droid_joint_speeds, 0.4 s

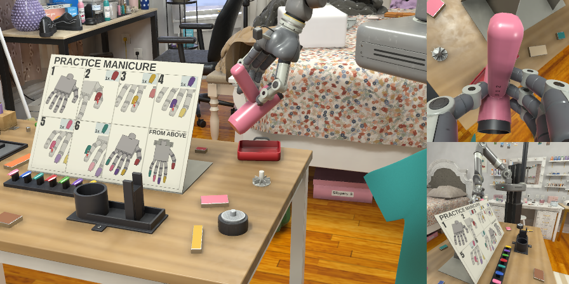R joints 32 42 40 134 66 -1 -70, 488 151 170, 21 41 -89, 97 -1 22, 25, tips 0 -26 175, 30 23 177, 0 22 177, -30 32 179. Torso joints 884. Base. Camera -633 968 558, 80 -49 -35, -53 -85 -2

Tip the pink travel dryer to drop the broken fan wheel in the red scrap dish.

[0.72, 0.79, 0.67, 0.09, -0.45, -0.84, 0.82, 0.93, 0.000, 0.000, 0.000, 0.000, 0.000, 0.000, 0.000, 0.000, 0.000, 0.000, 0.000, 0.000, 0.000, 0.000, 0.000, 0.000]
